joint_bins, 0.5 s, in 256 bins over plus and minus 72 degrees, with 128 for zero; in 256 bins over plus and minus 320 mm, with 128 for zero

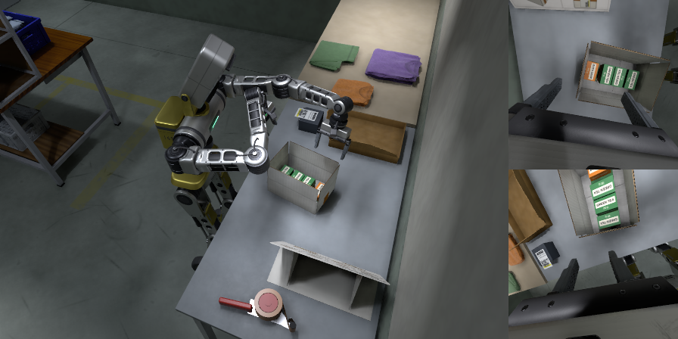R joints 95 -4 -76 107 80 -98 130, 314 120 322, 28 17 -94, -32 -91 -26, 56. L joints 100 4 -89 33 109 -96 -78, 585 51 320, -8 -25 -96, -94 33 0, 110. Torso joints 472. Base. Camera 599 -964 1411, -21 60 -77, 96 28 -4

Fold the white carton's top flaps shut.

128 128 128 128 128 128 128 129 128 128 128 128 128 128 128 255 128 128 128 130
